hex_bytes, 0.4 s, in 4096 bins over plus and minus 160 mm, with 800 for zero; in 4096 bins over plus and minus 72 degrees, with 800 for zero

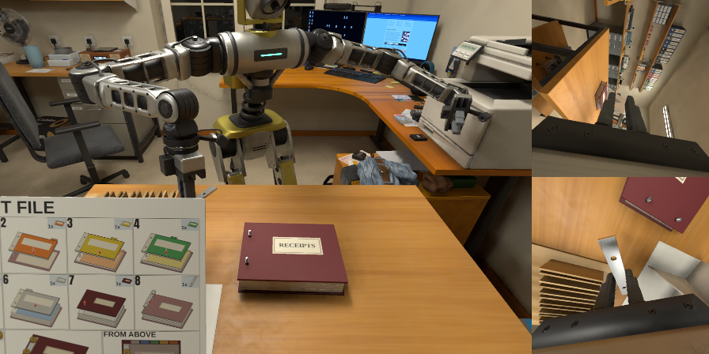R -170 392 496, -2 99 -16, 58 -12 -80, 19. L 574 338 793, -44 11 -89, -9 -99 -8, 19. Base. Camera 1327, 0 55 84, 100 -1 0

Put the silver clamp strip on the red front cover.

A78BF48B977272343DFFF800800800800800800D4A800800800
